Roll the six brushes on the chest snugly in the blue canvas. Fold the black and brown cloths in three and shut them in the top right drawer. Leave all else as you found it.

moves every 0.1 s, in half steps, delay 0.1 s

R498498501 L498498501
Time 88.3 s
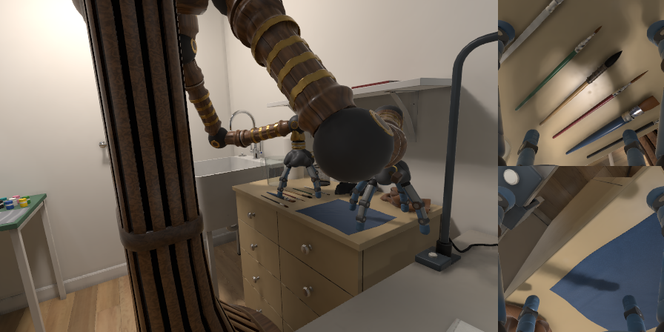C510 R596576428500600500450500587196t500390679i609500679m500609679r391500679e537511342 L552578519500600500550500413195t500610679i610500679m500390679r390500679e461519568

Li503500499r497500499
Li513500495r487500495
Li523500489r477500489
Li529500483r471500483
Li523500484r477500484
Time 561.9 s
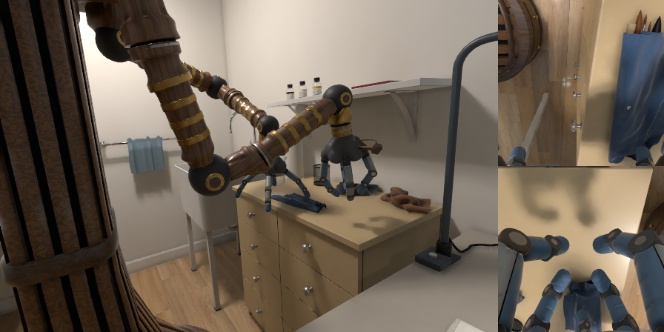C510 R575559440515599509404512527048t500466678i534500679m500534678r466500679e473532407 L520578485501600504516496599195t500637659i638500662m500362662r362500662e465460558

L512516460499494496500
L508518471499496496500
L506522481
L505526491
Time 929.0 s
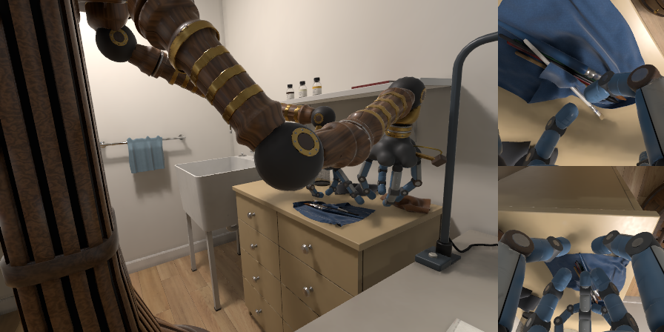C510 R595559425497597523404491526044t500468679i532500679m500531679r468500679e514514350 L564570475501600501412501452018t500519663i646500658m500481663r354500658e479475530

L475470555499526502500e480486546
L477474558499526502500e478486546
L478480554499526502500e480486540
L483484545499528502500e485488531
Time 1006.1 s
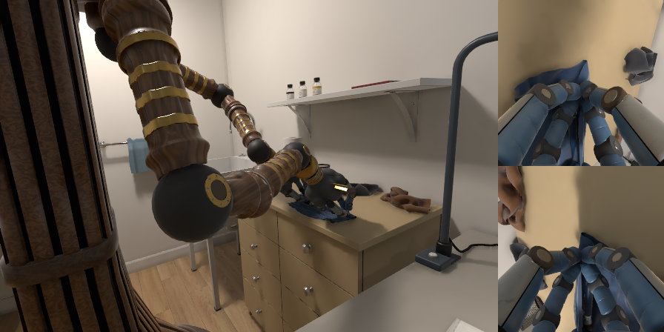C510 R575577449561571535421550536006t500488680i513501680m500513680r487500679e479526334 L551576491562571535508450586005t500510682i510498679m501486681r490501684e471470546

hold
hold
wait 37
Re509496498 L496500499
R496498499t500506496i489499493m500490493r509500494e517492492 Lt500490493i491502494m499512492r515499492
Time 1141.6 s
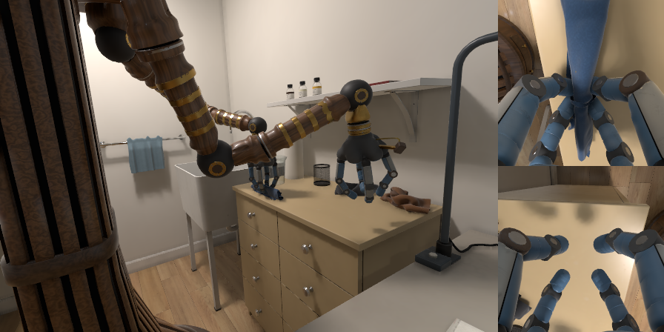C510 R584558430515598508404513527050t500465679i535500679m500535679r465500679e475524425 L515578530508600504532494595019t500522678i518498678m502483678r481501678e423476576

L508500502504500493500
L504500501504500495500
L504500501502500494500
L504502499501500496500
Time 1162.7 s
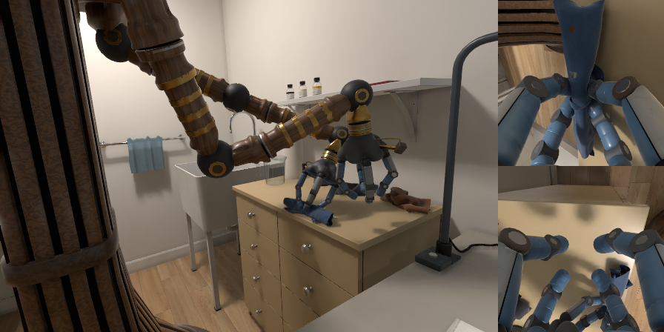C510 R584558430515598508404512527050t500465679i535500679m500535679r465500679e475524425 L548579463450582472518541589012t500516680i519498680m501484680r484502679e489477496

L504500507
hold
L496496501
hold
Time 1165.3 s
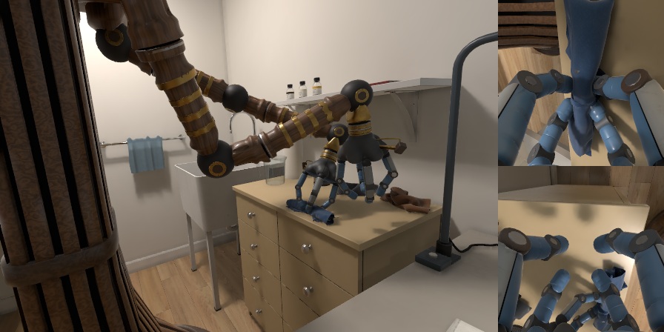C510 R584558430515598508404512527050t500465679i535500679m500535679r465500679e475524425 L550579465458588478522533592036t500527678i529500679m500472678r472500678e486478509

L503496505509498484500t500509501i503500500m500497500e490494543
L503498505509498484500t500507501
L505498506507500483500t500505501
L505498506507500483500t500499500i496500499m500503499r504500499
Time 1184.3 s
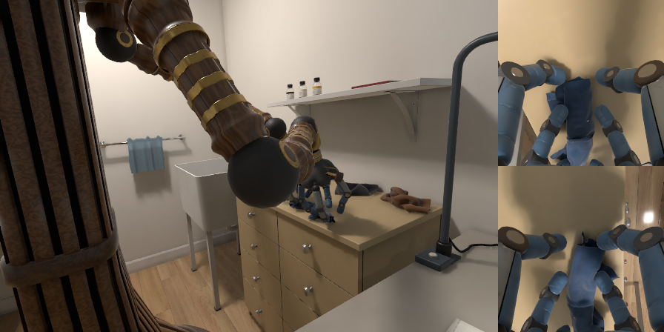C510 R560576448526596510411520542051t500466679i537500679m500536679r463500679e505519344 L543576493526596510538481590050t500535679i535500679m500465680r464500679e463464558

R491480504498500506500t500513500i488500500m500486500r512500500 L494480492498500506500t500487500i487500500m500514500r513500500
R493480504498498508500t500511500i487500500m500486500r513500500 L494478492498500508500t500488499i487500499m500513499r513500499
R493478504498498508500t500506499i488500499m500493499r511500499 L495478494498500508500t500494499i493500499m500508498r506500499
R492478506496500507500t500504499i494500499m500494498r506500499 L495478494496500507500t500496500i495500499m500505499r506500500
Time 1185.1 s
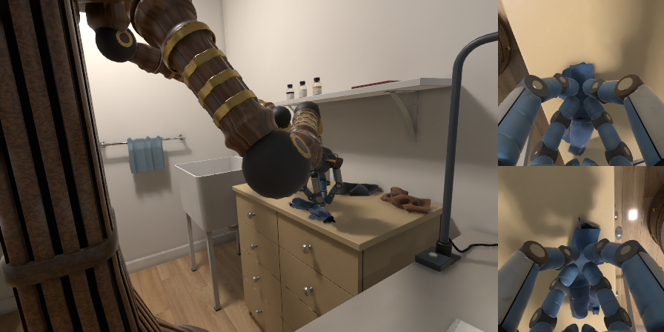C510 R558567449515599506409511541009t500486678i516500677m500514677r484500677e511516349 L542567490515599506540488591009t500515678i515500677m500486677r484500677e466459558

R507488504496500505500e517496522 L507488506496500507500
R510488507496500505500 L508490507496500507500t500501500
R510490507498500506500 L508490509498500506500e510490493
R509492505498500506500 L508492507499500504500e510490493
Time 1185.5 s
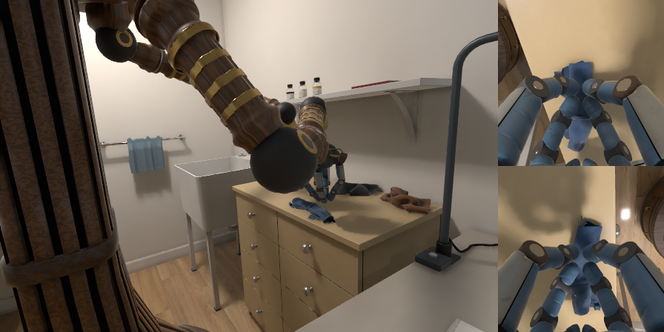C510 R560565451511599504409508541014t500483679i517500679m500517679r483500679e514515353 L544565492510599504540492591013t500517679i517500679m500484679r483500679e467457557

R507494504 L507494506499500504500
R503496503499500502500 L503496505
hold
hold
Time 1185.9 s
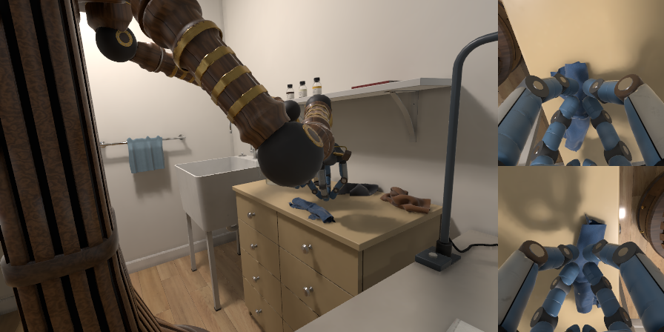C510 R561564451508600503409506541014t500483679i517500679m500517679r483500679e516514354 L545564493508600503540494591013t500517679i517500679m500484679r483500679e468456557

R498500501
hold
R496498501 L496500499
R491498502503500497500 L494500498501500496500
R489500501504498493500 L491500495502498492500
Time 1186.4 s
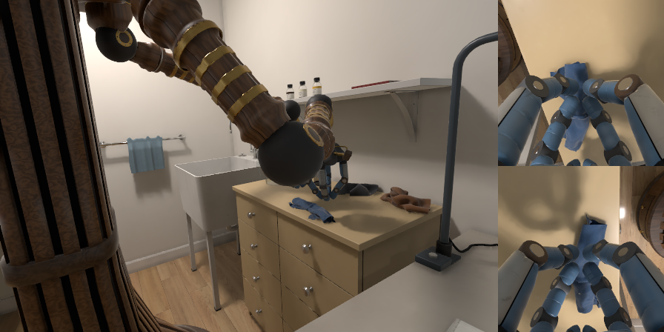C510 R561564451508600503409506541014t500483679i517500679m500517679r483500679e515515354 L545564493509600503540494591013t500517679i517500679m500484679r483500679e467457557

R485500500505496491500 L488500492503498490500
R480500503507496492500 L486500492501498488500
R478502504507496490500 L484502491502498486500
R478504504508494486500 L484504489505496485500
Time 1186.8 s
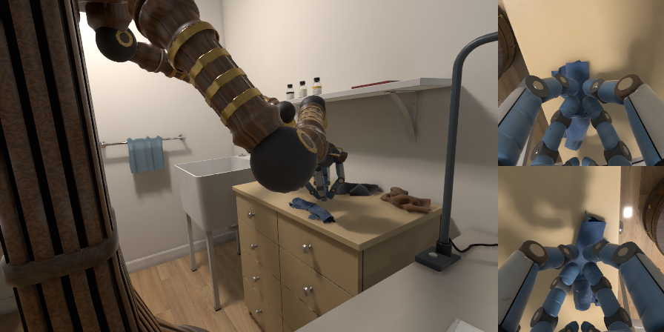C510 R558564452514599509408510539014t500483679i517500679m500517679r483500679e511517350 L543565491516599505538489592013t500517679i517500679m500484679r483500679e465458559

R478506504511492484500 L484506489505496483500
R479506502511492484500 L484506491506496481500
R479508502510494486500 L486508492504496480500
R480510503512494487500 L486510490503496482500
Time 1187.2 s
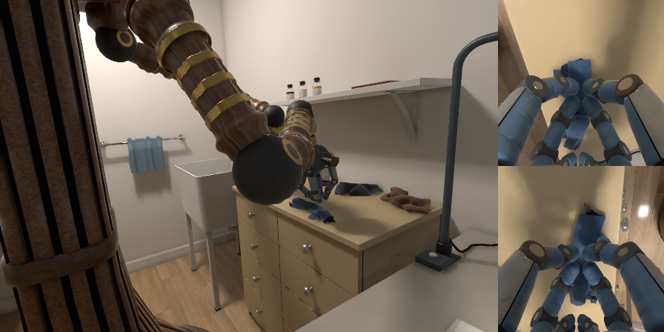C510 R554566453526595518408519535014t500483679i517500679m500517679r483500679e503519343 L541566489531595510533480592014t500517679i517500679m500484679r483500679e462461560

R484512504513494485500 L488512492505496483500e492520498
R485512502511494484500 L489512495505496483500
R487514500510494486500 L489516495505496483500
R489514501510492486500 L491516495504496480500
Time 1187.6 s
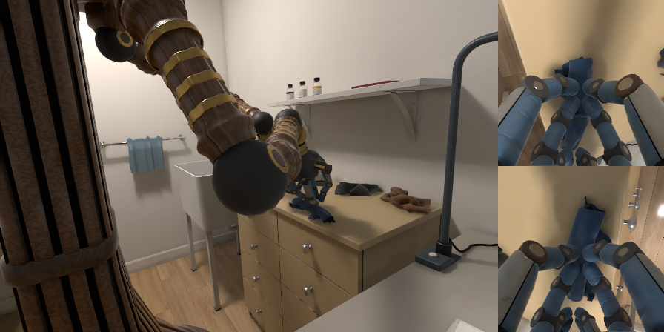C510 R551569454534590526409525532014t500483679i517500679m500517679r483500679e498519335 L539569488541590514528474592014t500517679i517500679m500484679r483500679e459467560

R490516499510492486500 L493516496504496480500
R492518500511494484500e475496470 L495518496505496483500
R496522499511496484500e474500474 L494522498507496483500
R496524499510496486500e479500479 L494526498507498483500
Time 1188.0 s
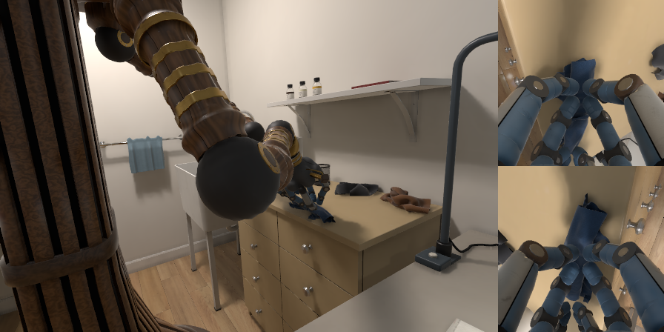C510 R550572454542583535411533530014t500483679i517500679m500517679r483500679e493518328 L539573487552584518521467592014t500517679i517500679m500484679r483500679e456474558

R494528498508498488500 L496528499506500485500
R496528499507500490500 L498528499505500489500
R498524501505500491500e498496493 L498524501505500491500
R498518499504500495500e512492495 L496518501
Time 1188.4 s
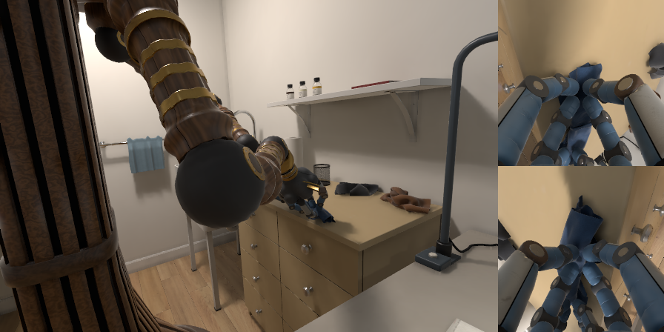C510 R550579454550577540414539531014t500483679i517500679m500517679r483500679e490517325 L538579487560577522517461590014t500517679i517500679m500484679r483500679e455480555

Re518488495 L496508499501500496500
R496500499 L494502498
R496500499e513494500 L492500498
R494500498i502501501e509496498 L489500495
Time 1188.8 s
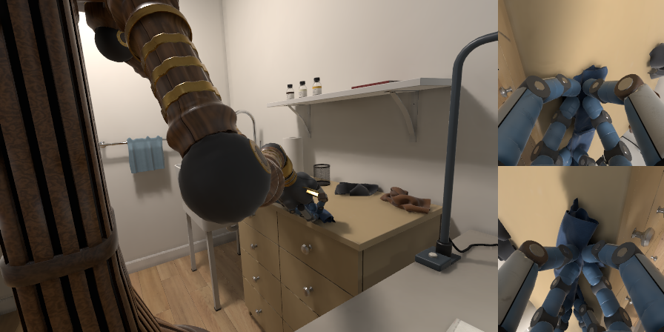C510 R550580454550576541414540532014t500483679i515499678m500517679r483500679e493515324 L538580487561576523516460590013t500517679i515501678m500484679r483500679e455481555

R494498498e502500499 L487500494i503498502
R494498498i503502501 L487500494m500499500
R495500496 L487500494i504498502
R495500496i504501501 L487500494
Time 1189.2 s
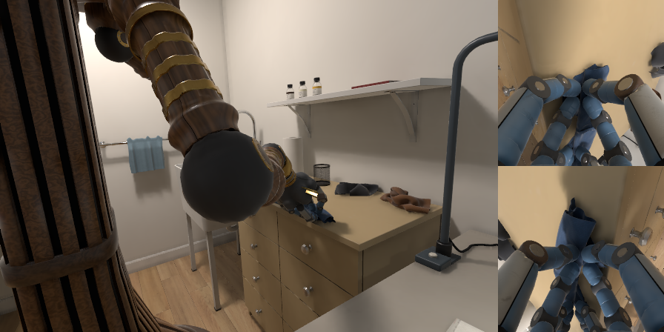C510 R550580454550576541414539532014t500483679i515500678m500517679r483500679e493515323 L536580485561576523516460590014t500517679i515501678m500484679r483500679e454482555

R494498498i504501502 L487500494i505498502
R492498498i505501502 L485500494i505497502
L485500494
R495500496 L487500494i506497503
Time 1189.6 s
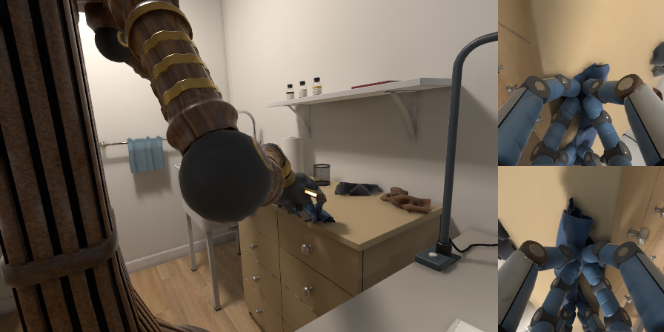C510 R549580453550576541414540532014t500483679i516500678m500517679r483500679e492515323 L533580484561576523516460590014t500517679i515500678m500483679r483500679e453483555

R495500496i504502502 L487500494
R494500498 L487500494
R494500498i504502503 L489500495i506497503
R494500498 L491502495i507497503
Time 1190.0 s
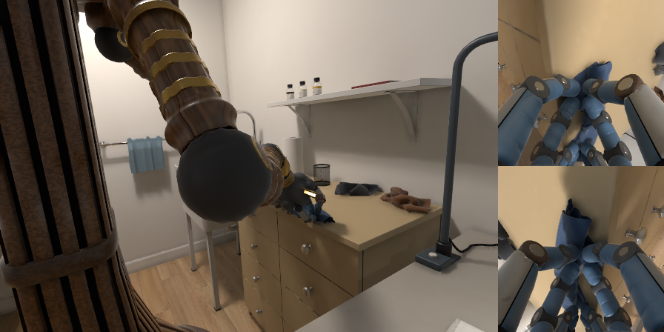C510 R548580452550576541414540532014t500483679i516500678m500517679r483500679e492514322 L531580483561576523516460590014t500517679i515500678m500483679r483500679e453484555

L492502498
R496500499i505502502 L492502498
hold
hold
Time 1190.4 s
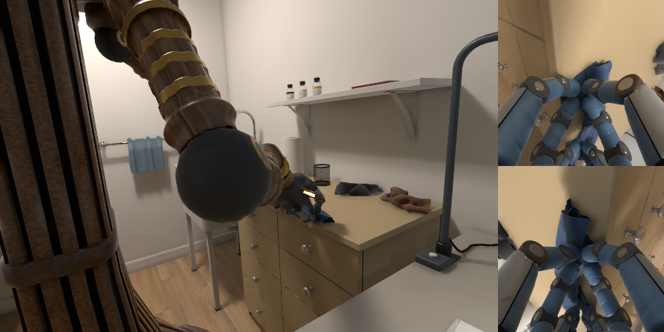C510 R547580452550576541414540532014t500483679i516500679m500517679r483500679e492514322 L530580482561576523516460590014t500517679i515500678m500483679r483500679e453484554

Li508497504
hold
Li509497504
Rt500497500i510502502m500504500r496500500 L498500499t500504500i514497504m500496500r496500500
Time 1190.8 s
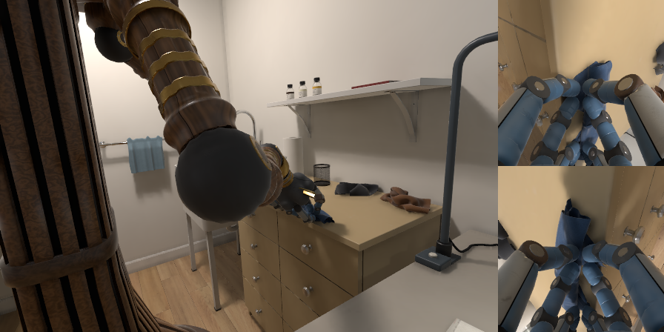C510 R547580452550576541414540532014t500483679i516500679m500517679r483500679e492514322 L530580482561576523516460590014t500517679i515500678m500483679r483500679e453484554

R498496501t500491500i517502502m500510500r491500500 L496496499t500510500i521497503m500490500r490500500
R498492501t500486500i524502501m500514500r486500500 L496492501t500514500i528497502m500486500r485500500
R498488499i524502502r488500500 L498490501i527497502
R498486499i521502502 L498488501i524497502e506490502
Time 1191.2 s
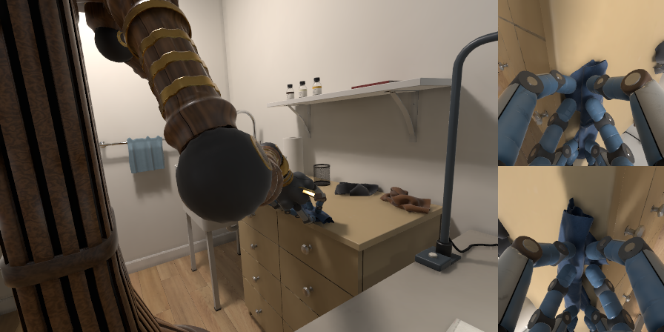C510 R547578452550576541414540532039t500470679i531500677m500528678r472500679e493514321 L530578482561576523516460590039t500530679i531500677m500471678r471500679e453483555

R496484499i516502502 L496486501e506488502
R496486499 L494488500i513498503
R493490496i504500501m500501500 L492490498i506499503
R487492494i492499500 L488490497i500500502
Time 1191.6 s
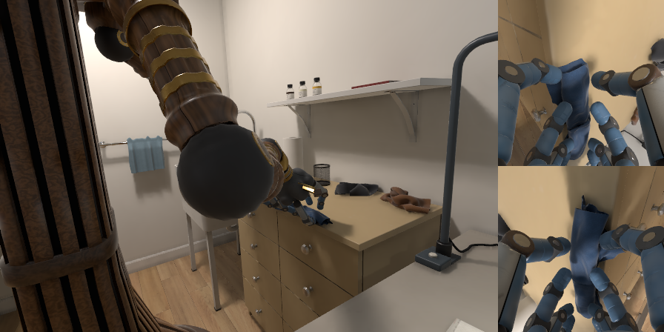C510 R547576452550576541414539532043t500468679i545502679m500531679r468500679e493513321 L530576482561576523516460590043t500532679i547497680m500469679r468500679e454481556

R481494492i488498500 L483492493i490502500
R480496490i488499499e511490491 L482498491i486502498
R483500493e521486492 L485504494i487502498
R488506497e520488497 L492510498
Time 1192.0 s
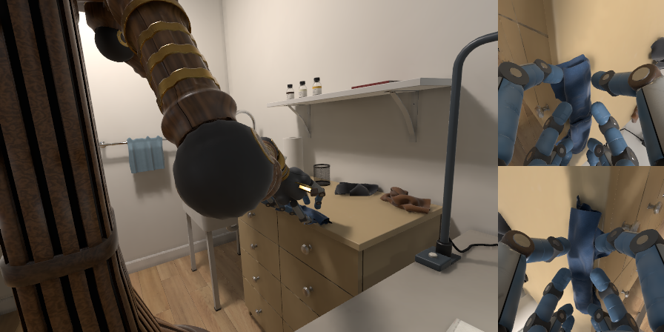C510 R543575449550576541414539532044t500468679i533500679m500532679r468500679e494511318 L526575480561576522516460590043t500532679i536499680m500469679r468500679e453483555

R494514498 L496514499
R496520499 L496518499
R496520499 L498518499
R496518501 L498516501
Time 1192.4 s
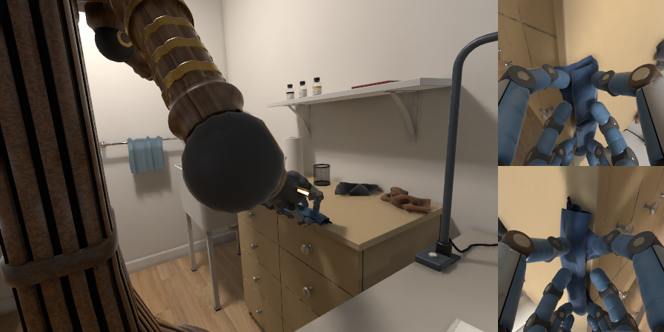C510 R543579449550576541414540532044t500468679i532500679m500532679r468500679e495510318 L526579480561576523516460590043t500532679i532500679m500469679r468500679e453484554

R498516501 L498516501
R498516501 L498516499
R498514499 L498514499
R498510499 L498510501
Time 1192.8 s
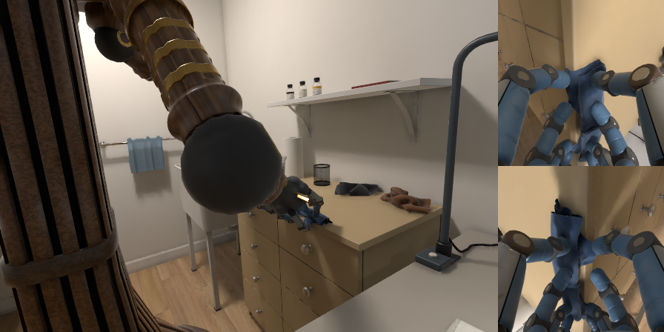C510 R543583449550576541414539532044t500468679i532500679m500532679r468500679e495511319 L526583480561576523516460590043t500532679i532500679m500469679r468501679e452486553

R498508499 L496508501
R498506501 L496506501r501498500
L498504501
R498504499 Lr502497500
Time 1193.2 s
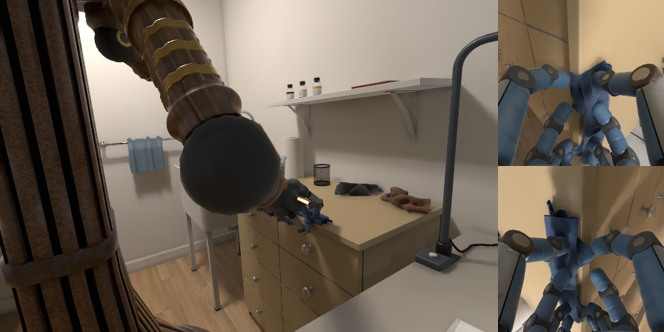C510 R543584449551576541414540532045t500467679i532500679m500532679r468500679e494511319 L526584480561576523516460590043t500532679i532500679m500469679r467502679e452487553

Rt500501499
Rt500502499 Lr503497500
Lr503496499
hold
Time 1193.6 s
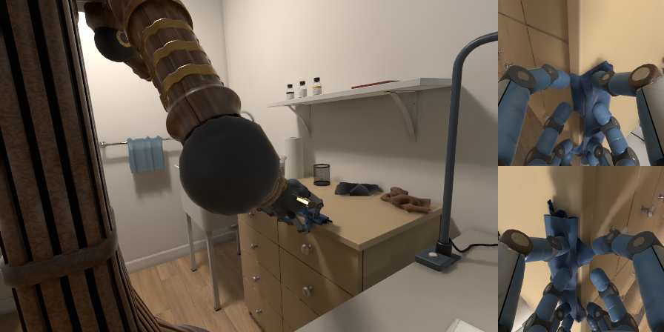C510 R543584449551576541414540532045t500467679i532500679m500532679r468500679e494511319 L526584480562576522516460590043t500532679i532500679m500469679r467502679e452487553

Lr503496499
Rt500502500 Lr504495499
Rt500503500
Lr505495499
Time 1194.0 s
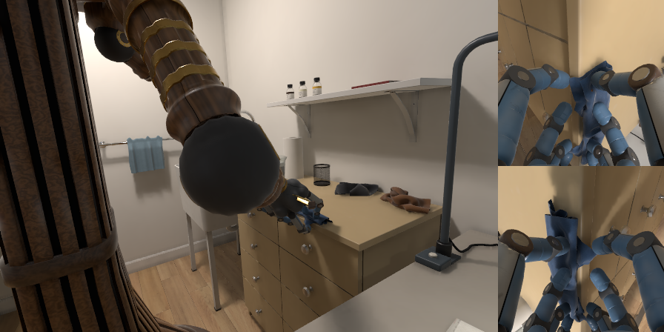C510 R543584449551576541414540532045t500467679i532500679m500532679r468500679e494511319 L526584480562576522516460590043t500532679i532500679m500469679r467501679e452487553

Rt500503499 Lr505495499
Rt500503499 L498502499
Lr504495499
hold
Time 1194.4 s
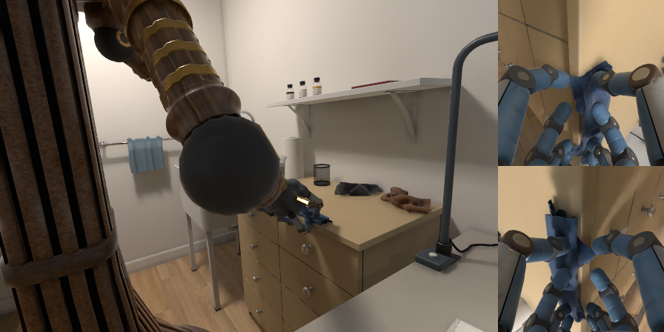C510 R543584449551576541414540532044t500468679i532500679m500532679r468500679e494511319 L526584480562575522516460590043t500532679i532500679m500469679r468500679e452487553

hold
Rt500503499
hold
hold
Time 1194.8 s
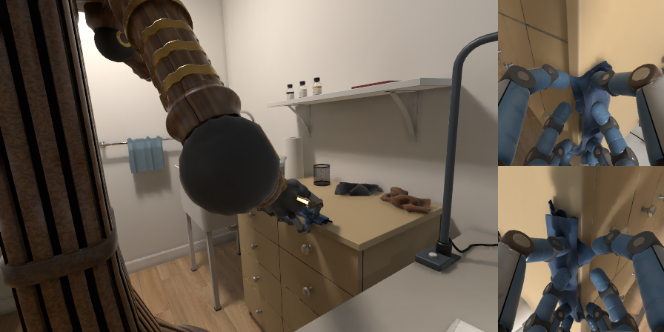C510 R543584449551576541414540532044t500468679i532500679m500532679r468500679e494511319 L526584480562575522516460590043t500532679i532500679m500469679r468500679e452487553

hold
hold
hold
hold
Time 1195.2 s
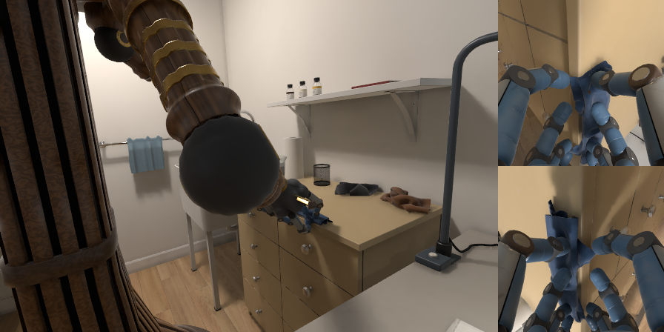C510 R543584449551576541414540532044t500468679i532500679m500532679r468500679e494511319 L526584480562575522516460590043t500532679i532500679m500469679r468500679e452487553

hold
Rt500502499
hold
Lr503495500
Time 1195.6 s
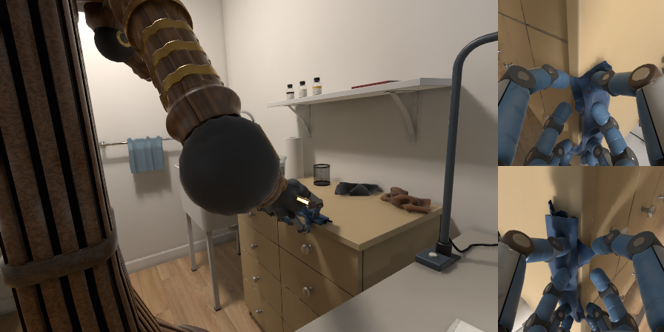C510 R543584449551576541414540532044t500469679i532500679m500532679r468500679e494511319 L526584480562575522516460590043t500532679i532500679m500469679r468500679e452487553

hold
hold
hold
hold
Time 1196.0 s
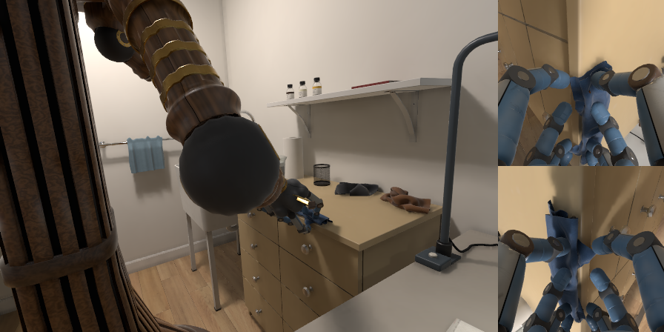C510 R543584449551576541414540532044t500469678i532500679m500532679r468500679e494511319 L526584480562575522516460590043t500532679i532500679m500469679r468500679e452487553

hold
Rt500502500
hold
hold
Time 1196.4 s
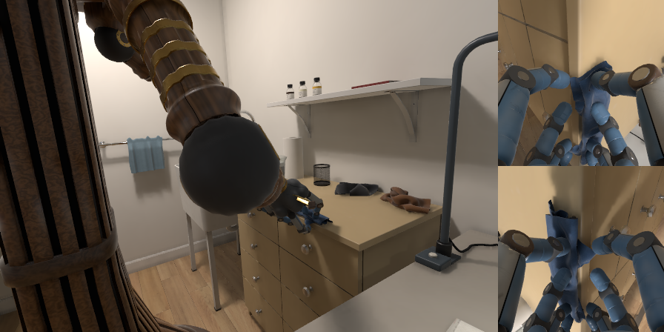C510 R543584449551576541414540532044t500468679i532500679m500532679r468500679e494511319 L526584480562575522516460590043t500532679i532500679m500469679r468500679e452487553

Lr504496498
hold
hold
hold
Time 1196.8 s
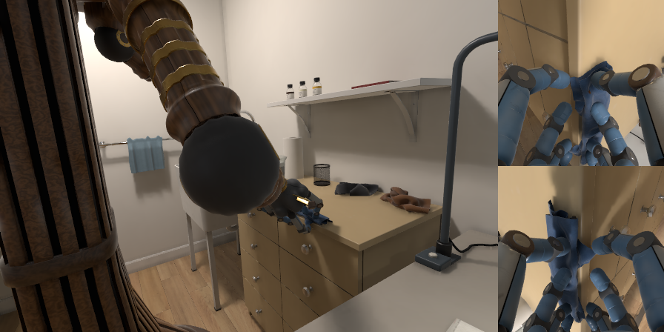C510 R543584449551576541414540532044t500469679i532500679m500532679r468500679e494511319 L526584480562575522516460590043t500532679i532500679m500469679r468500679e452487553

hold
hold
Rt500501499
hold
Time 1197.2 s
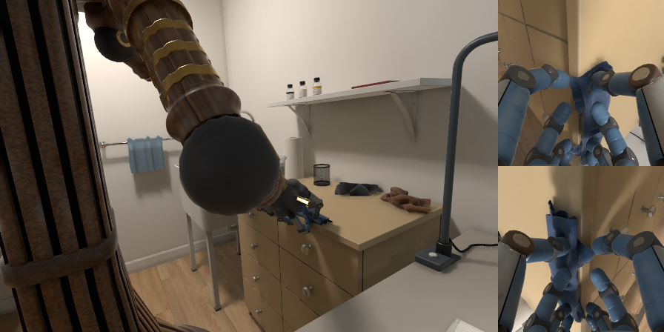C510 R543584449551576541414540532044t500469679i532500679m500532679r468500679e494511319 L526584480562575522516460590043t500532679i532500679m500469679r468500679e452487553

Rt500501500
hold
hold
Lr503496500
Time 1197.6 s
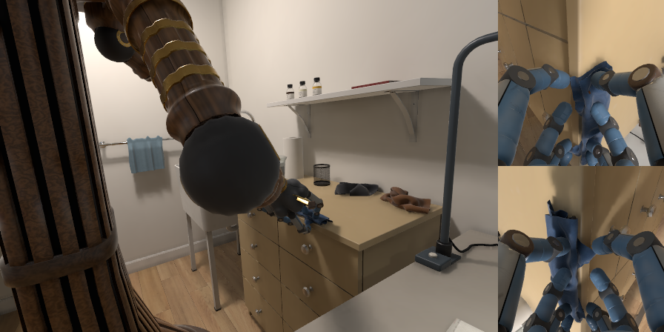C510 R542584449551576541414540532044t500468679i532500679m500532679r468500679e494511319 L526584480562576522516460590043t500532679i532500679m500469679r468500678e452487553

hold
hold
Lr504496499
hold
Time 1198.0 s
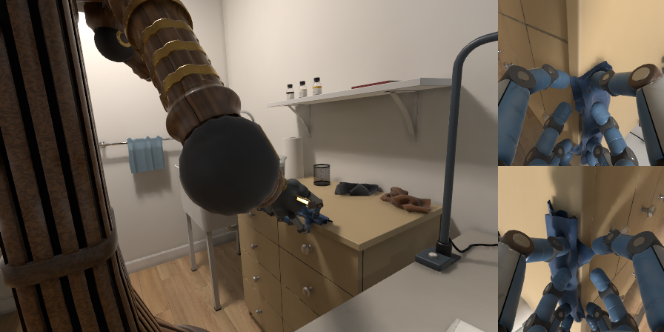C510 R542584449551576541414540532044t500468679i532500679m500532679r468500679e494511319 L526584480562575522516460590043t500532679i532500679m500469679r468500679e452487553

hold
hold
hold
hold
